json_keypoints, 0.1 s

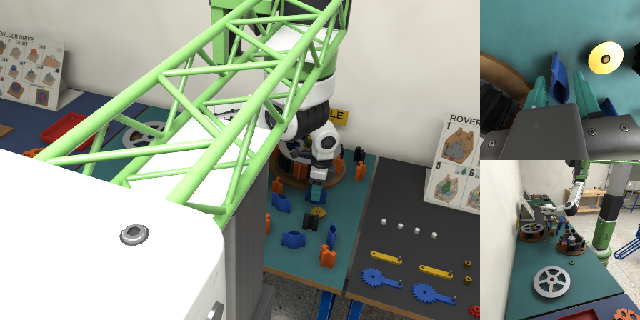R 637 -16 42, 0 0 -100, -99 -12 0, 38. Base. Camera -443 -203 984, 73 31 -60, 39 -92 0
{"arm": {"points": [637.5, -15.4, 162.3, 666.1, -12.3, 42.3, 608.7, -19.0, 42.3]}, "base": [0.0, 0.0, 0.000]}

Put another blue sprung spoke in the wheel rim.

{"arm": {"points": [637.5, -15.2, 162.0, 652.8, -13.8, 42.0, 622.2, -17.3, 42.0]}}
